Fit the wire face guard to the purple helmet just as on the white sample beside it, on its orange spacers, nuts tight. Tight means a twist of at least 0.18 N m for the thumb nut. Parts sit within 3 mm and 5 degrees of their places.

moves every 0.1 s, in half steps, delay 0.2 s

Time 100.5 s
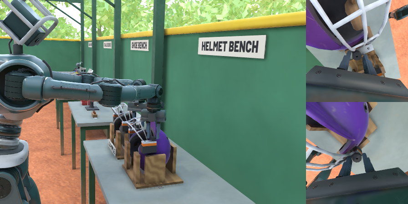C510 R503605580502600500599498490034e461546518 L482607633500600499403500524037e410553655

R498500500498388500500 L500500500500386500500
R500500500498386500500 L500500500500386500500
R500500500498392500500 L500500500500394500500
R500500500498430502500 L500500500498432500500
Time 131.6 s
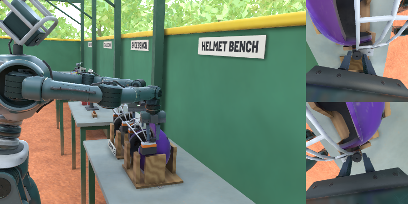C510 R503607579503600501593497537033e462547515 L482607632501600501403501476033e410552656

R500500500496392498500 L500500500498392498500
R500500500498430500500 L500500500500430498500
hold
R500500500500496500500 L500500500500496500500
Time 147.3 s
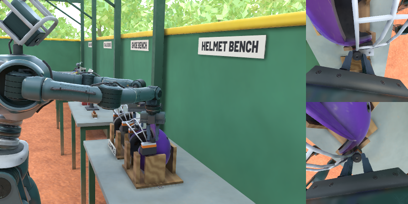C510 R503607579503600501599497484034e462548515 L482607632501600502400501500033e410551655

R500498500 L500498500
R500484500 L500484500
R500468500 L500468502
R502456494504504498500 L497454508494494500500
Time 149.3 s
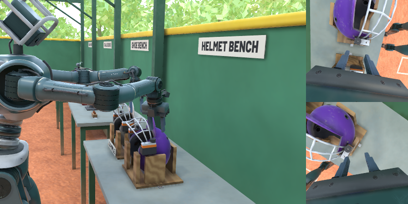C510 R509592567515596525589498454056e461545489 L478589643510596474405501468054e399548669

R518482465521524489500 L490472533477474490500
R518482467519524489500 L492474532479476490500
R514486471515522489500 L494478528483480491500
R514488477511518491500 L494482522487484491500
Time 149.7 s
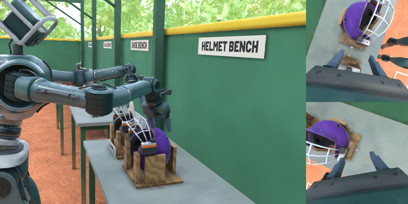C510 R512588560528589535579500439076e458546477 L476583650522590462413500451074e391550675

R509492485509512493500 L497488516490488493500
R507494488506506496500 L497490512494492496500
R502498494502504498500 L500494506496496498500
hold
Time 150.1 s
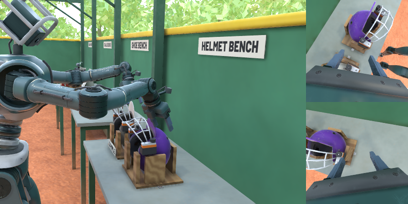C510 R514586556536585538573500431076e455546471 L475580654530585457418500443074e386551678

R500500500500500500500
hold
hold
hold
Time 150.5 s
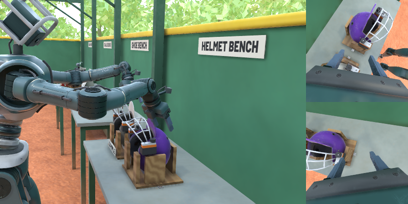C510 R515586556537585538572500431076e455546471 L475579654530585457418500442074e385551678

hold
hold
hold
hold
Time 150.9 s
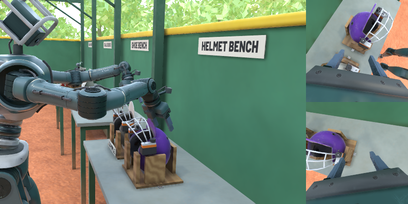C510 R515586556537585538572500431076e455546471 L475580654530585457418500443074e385551678

hold
hold
hold
hold
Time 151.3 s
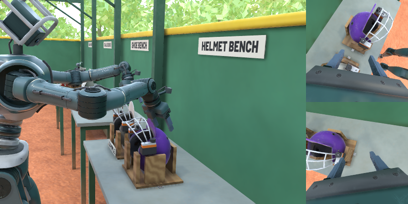C510 R515586556537585538572500431076e455546471 L475579654530585457418500443074e385551678

done
